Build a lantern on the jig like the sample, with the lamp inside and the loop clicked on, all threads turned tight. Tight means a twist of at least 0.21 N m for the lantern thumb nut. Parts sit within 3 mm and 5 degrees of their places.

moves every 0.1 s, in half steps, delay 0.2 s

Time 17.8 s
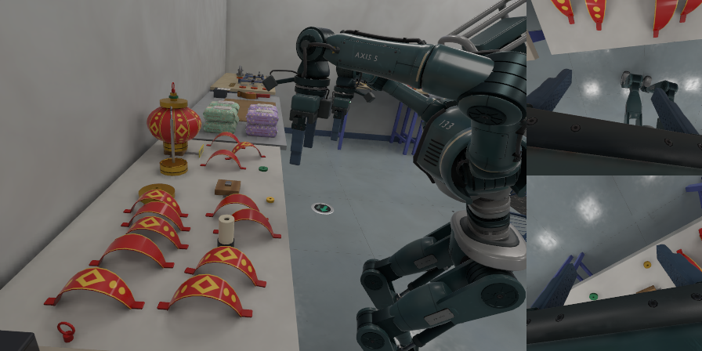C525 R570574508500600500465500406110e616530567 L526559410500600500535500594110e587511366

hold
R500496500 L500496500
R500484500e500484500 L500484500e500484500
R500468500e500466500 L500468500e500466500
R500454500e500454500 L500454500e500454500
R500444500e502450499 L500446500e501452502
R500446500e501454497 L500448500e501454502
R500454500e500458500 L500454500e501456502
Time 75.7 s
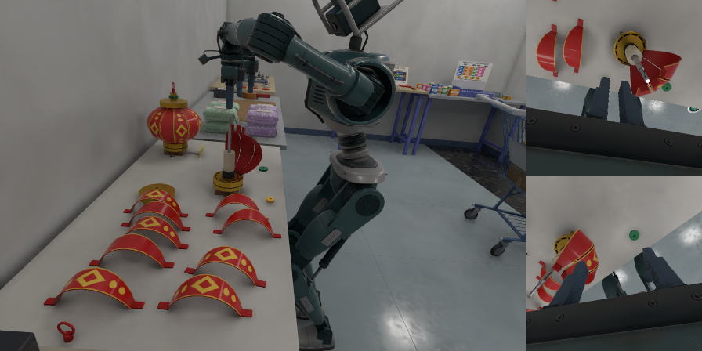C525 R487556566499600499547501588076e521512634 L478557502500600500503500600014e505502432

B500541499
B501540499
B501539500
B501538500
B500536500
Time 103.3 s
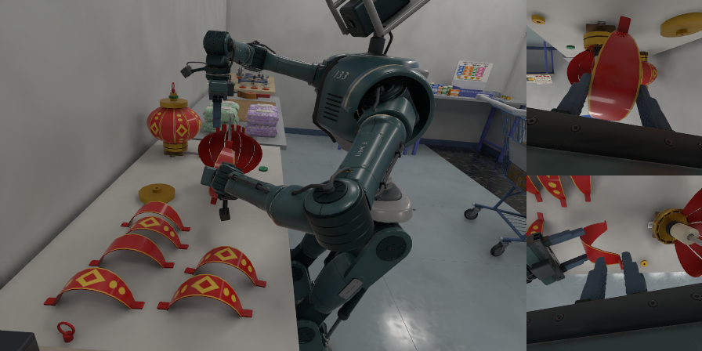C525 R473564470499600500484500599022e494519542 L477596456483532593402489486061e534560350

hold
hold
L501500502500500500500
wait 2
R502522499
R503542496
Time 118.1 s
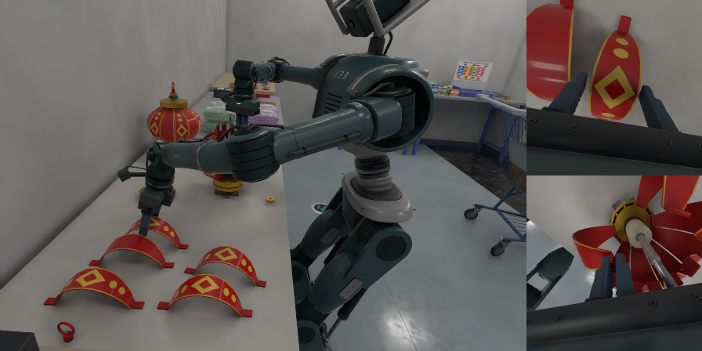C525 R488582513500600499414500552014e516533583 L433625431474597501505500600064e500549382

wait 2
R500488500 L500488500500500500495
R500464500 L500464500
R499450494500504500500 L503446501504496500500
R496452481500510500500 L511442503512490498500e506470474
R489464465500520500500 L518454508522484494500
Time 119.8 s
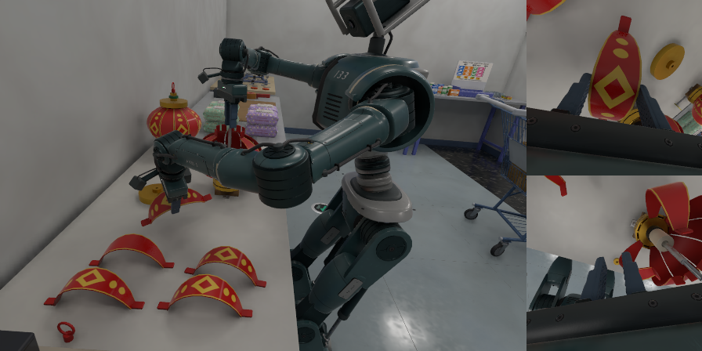C525 R480566483500600500458500591022e497523553 L449607438484585551449449570061e515550361

R480484431499540503500 L541480516543470462500
R478484428501542502500 L536482514538476465500
R480486436500536500500 L531484510532482468500
R486498455498524501500 L532482512531484466500
R491514473498516501500 L538478515537482456500
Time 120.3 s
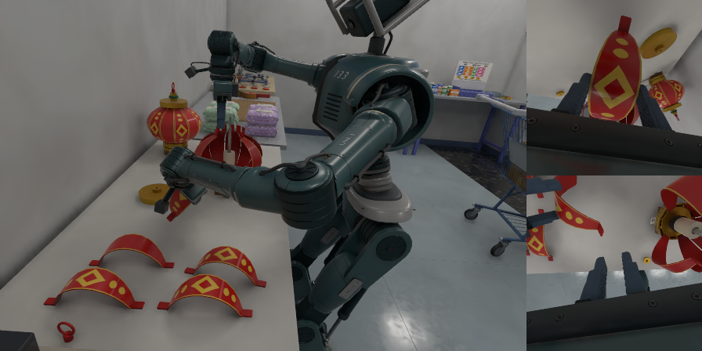C525 R474561464500600500493500600022e494519536 L460602442492563577417453530061e524555355

R496522484500510500500 L546478516542480449500
R498514492 L546476513545482445500
L541476511539486451500
L531480510530492460500
L517488506519496476500
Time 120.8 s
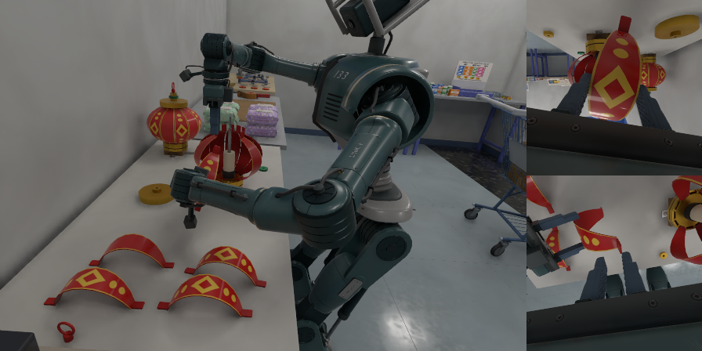C525 R473564460500600500501500600022e493520532 L470597445499537593401484505061e531561352

L508496502508498491500
hold
hold
hold
R500518500499500503500
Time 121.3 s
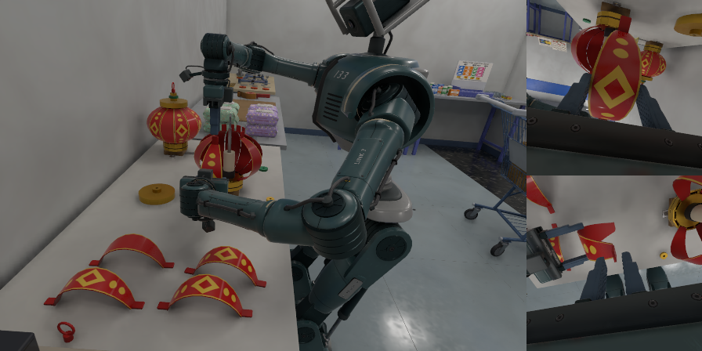C525 R473564460500600500501500600022e493520532 L473595446500526597400499501061e533563352

R502536499
R502540499
R500532500500500500478
R500518500
hold
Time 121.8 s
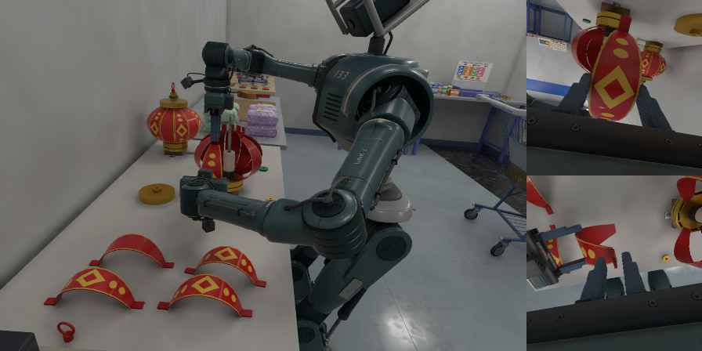C525 R473571460499600499501501600020e493523533 L473595446500526597400499501061e533563352

hold
hold
hold
L500500500500500500515
hold
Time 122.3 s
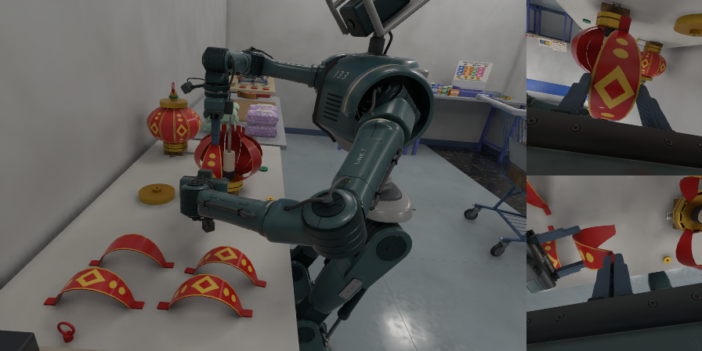C525 R473572460499600500501500600002e493524533 L473595446500526597400499501061e533562352

hold
hold
R499500503 L501500497
R495500519500506500500 L499494478
R487500535500514500500 L498490455498500501500
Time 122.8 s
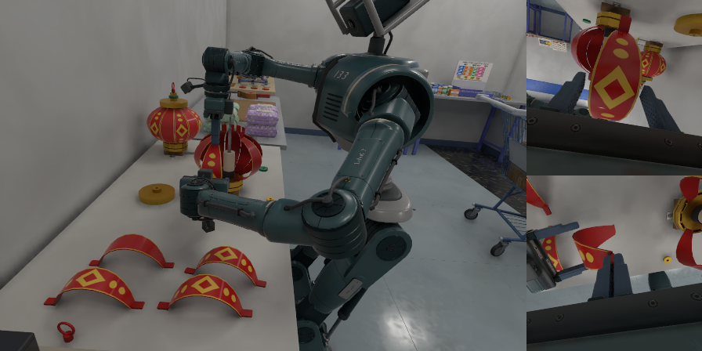C525 R473572460499600499501501600002e493524533 L473595446500526597400499501076e533562352

R475502542500524500500 L490494450492502509500
R465504540500536500500 L483502461484504520500e499474489
R447506553500556500500 L472508470473508534500
R436506566500570500500 L464516472464512543500
R443506566498568501500 L455520473458516551500
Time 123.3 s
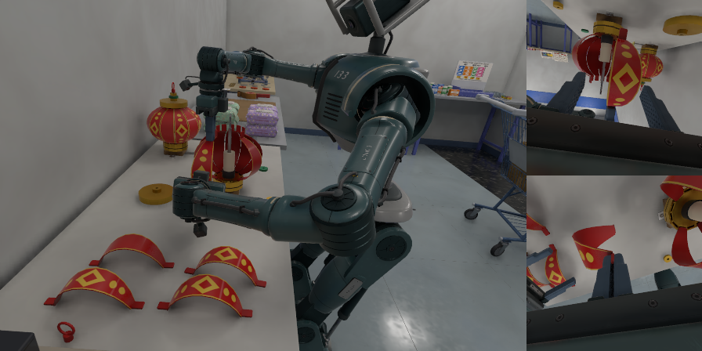C525 R464573472499600500535501594002e494524541 L469595435498539592402481506076e534557349

R457506559498556501500 L452522472456518552500
R469506554500550500500 L458518473458518544500
R473508559500550500500 L466516476465518536500
R476510567500550500500 L466516476464520534500
R476510571499552498500e514500541 L462516473461524536500
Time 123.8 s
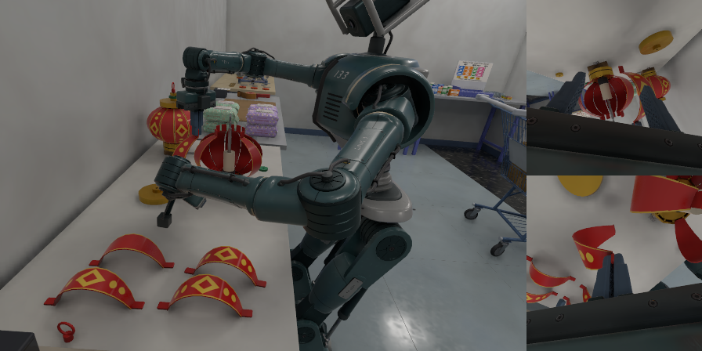C525 R454575486499600500573501568002e496525550 L459599429491565575417453531076e528553350

R482508565499546498500e513498536 L456516470454530537500
R488504560500542500500 L454518466450534537500
R494496570500546500500 L460516470455530530500
R496488583500552500500 L468512476462526522500
R501486575500548500500 L466512476461528520500e471478521
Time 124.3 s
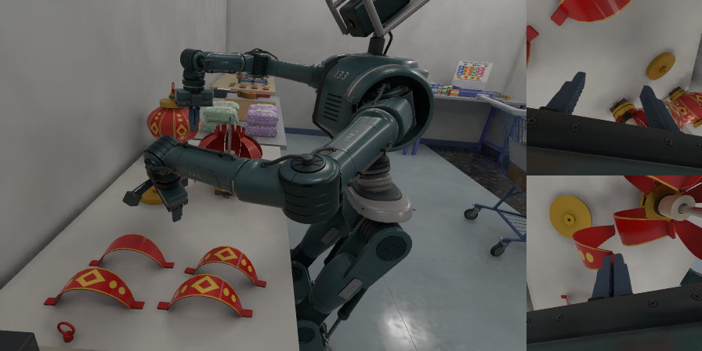C525 R449576506499600500597501526002e500525561 L447604420483587546449453572076e521549355

R509486557502536499500 L461514471454534521500
R531492540502526499500 L455514465447540520500
R554500531500518500500 L455514465446542519500
R563506518500510500500 L461510471455536514500
R557508507 L468512476464528509500
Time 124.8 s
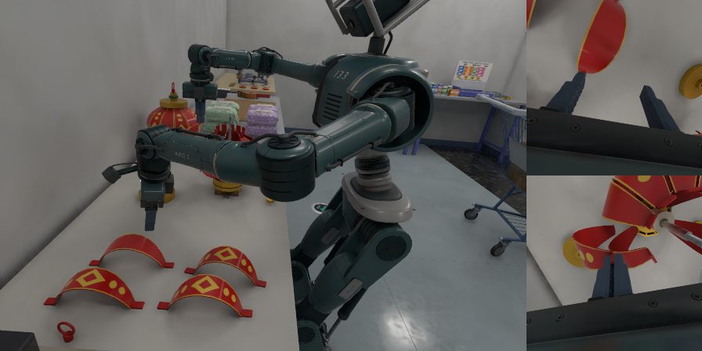C525 R455574518499600500600501500002e508525573 L438607413477596516481480596076e512544362

R534506499 L475524484475518505500
R512502498499500498500 L480536488483512503500
L488528495
L495512498
hold
